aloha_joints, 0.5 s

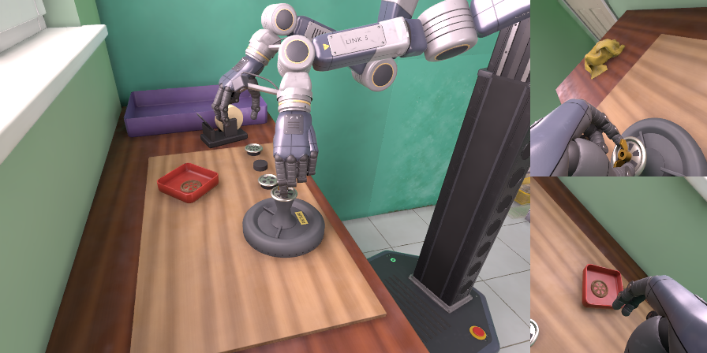R joints 14 18 -2 95 8 -77 -11, 530 -271 160, 0 0 -100, 100 0 0, 57, tips 15 10 124, 24 83 125, 6 83 125, -10 40 66, -22 40 60. L joints -58 59 66 41 -90 -76 87, 555 -20 117, 0 0 -100, -52 -85 0, 12, tips 15 -28 124, 16 -67 125, 7 -43 74, -10 -40 65, -22 -39 59. Torso joints 702. Base. Camera 841 435 477, -40 -74 -54, -88 48 -1
[-1.021, 1.032, 1.160, 0.716, -1.577, -1.328, 1.523, 0.13, 0.015, -0.028, 0.124, 0.016, -0.067, 0.125, 0.007, -0.043, 0.074, -0.010, -0.040, 0.065, -0.022, -0.039, 0.059, 0.251, 0.313, -0.038, 1.664, 0.142, -1.338, -0.199, 0.60, 0.015, 0.010, 0.124, 0.024, 0.083, 0.125, 0.006, 0.083, 0.125, -0.010, 0.040, 0.066, -0.022, 0.040, 0.060, 0.702, 0.000, 0.000, 0.000]

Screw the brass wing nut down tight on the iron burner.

[-1.020, 1.032, 1.160, 0.714, -1.577, -1.328, 1.524, 0.03, 0.015, -0.035, 0.124, 0.016, -0.062, 0.125, 0.007, -0.043, 0.074, -0.010, -0.040, 0.065, -0.021, -0.039, 0.059, 0.251, 0.314, -0.038, 1.663, 0.142, -1.338, -0.199, 0.60, 0.015, 0.010, 0.124, 0.024, 0.083, 0.125, 0.006, 0.083, 0.125, -0.010, 0.040, 0.065, -0.022, 0.040, 0.059, 0.702, 0.000, 0.000, 0.000]
